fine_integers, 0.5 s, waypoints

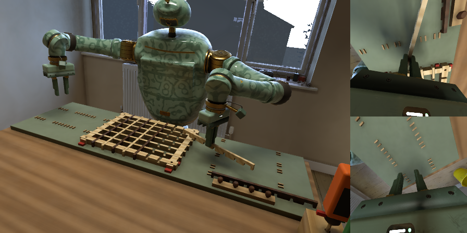R 480 -359 905, 0 0 -100, 93 -36 0, 30. L 504 312 854, 0 0 -100, 90 -43 0, 7. Base. Camera 1196 416 1231, -87 -30 -39, -36 93 8
48002,-35903,90491,25859,17812,60,2983,50405,31180,85400,26505,16828,36,682,0,0,0

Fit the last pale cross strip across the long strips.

48012,-35916,90474,25861,17813,65,2983,48837,22286,85362,30147,8777,25,0,-6,8,2
